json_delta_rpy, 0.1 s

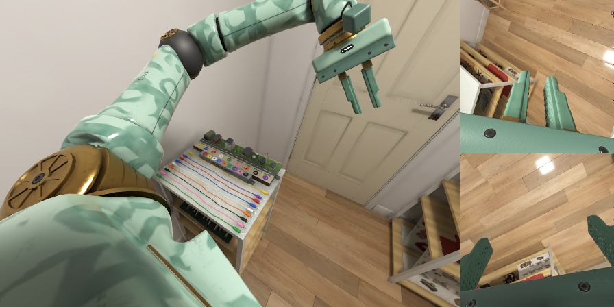R 294 -398 420, 0 0 -100, 0 100 0, 110. L 489 130 476, 2 -66 -75, -36 70 -62, 18. Base. Head 50 42. Camera 95 64 621, 48 57 -67, 77 -64 0

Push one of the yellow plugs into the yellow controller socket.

{"left": {"position": {"x": 6.2, "y": 11.6, "z": -14.0}, "rotation": {"roll": -5.1, "pitch": 1.2, "yaw": 3.9}}}
